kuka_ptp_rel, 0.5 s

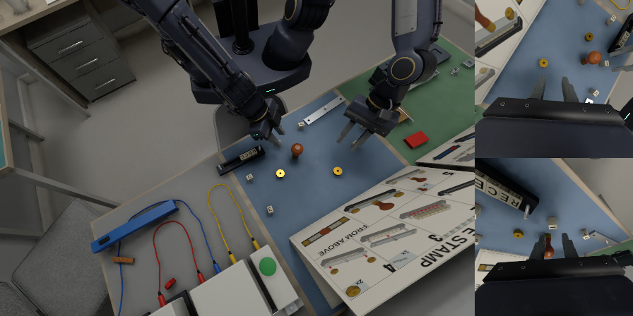R joints -28 32 -2 118 1 14 143, 416 27 59, 25 43 -87, -86 51 0, 32. L joints 2 23 -6 103 12 41 117, 496 199 98, 24 -40 -88, -72 -69 11, 32. Torso joints 440. Camera 734 -87 705, -40 -3 -92, 18 98 -12

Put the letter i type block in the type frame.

R: PTP_REL {A1 1.89, A2 3.40, A3 0.74, A4 1.01, A5 0.37, A6 -4.84, A7 -1.51}
L: PTP_REL {A1 0.00, A2 -0.05, A3 0.00, A4 0.06, A5 0.00, A6 -0.03, A7 -0.01}
